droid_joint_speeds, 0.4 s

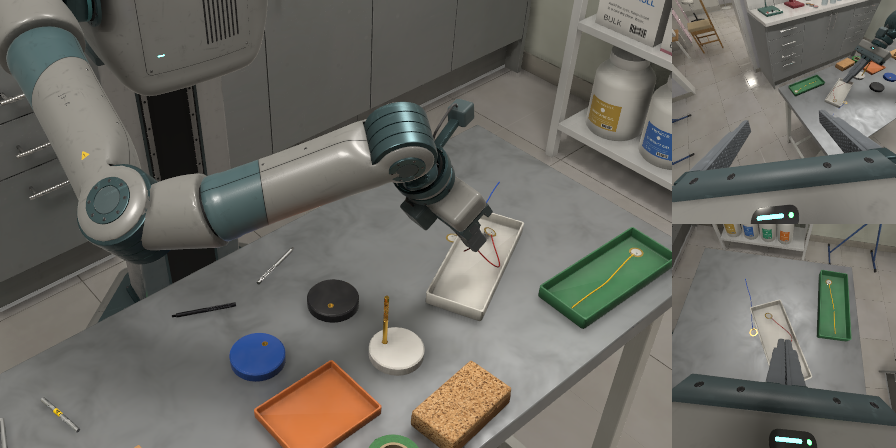R joints 72 7 -58 76 -98 85 -32, 663 138 73, -4 54 -84, 100 8 0, 0. L joints -15 71 67 119 -81 92 5, 445 555 290, 74 -26 -63, -28 -96 7, 128. Torso joints 623. Camera 1274 -468 817, -64 41 -65, 54 84 -1

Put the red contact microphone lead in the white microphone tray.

[-0.09, 0.10, -0.02, -0.09, 0.01, -0.07, -0.22, 0.97, 0.00, 0.00, 0.00, 0.00, 0.00, 0.00, 0.00, 0.00, 0.000]
